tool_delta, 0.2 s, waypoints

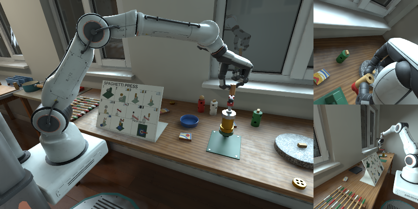R 339 321 729, 8 99 -7, 99 -7 14, 8, tips 24 44 155, 26 83 157, 9 64 89, -14 61 80, -31 60 72. Base. Camera 1397, -3 46 89, 100 7 0

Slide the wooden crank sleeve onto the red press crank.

R500499507500500500492t500509497i502489495m500500500r500500500l501499500 B500500500
